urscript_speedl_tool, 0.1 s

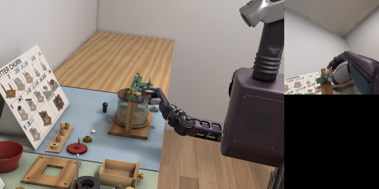R 47 526 1276, -99 2 12, 7 -71 70, 12, tips 13 26 104, 20 50 105, 5 50 105, -9 36 47, -18 35 43. Base. Camera 710, 4 38 92, 99 -10 0

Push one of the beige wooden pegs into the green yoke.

speedl(in_tool([0.000, 0.000, 0.000, 0.00, 0.00, 0.00]), a=5)
rq_move(198)
set_thumb([0.000, -0.026, 0.000])
set_index([0.001, 0.030, -0.001])
set_middle([0.000, 0.033, 0.000])
set_ring([0.000, 0.000, 0.000])
set_little([0.000, 0.000, 0.000])
set_base([0.000, 0.000, 0.00])
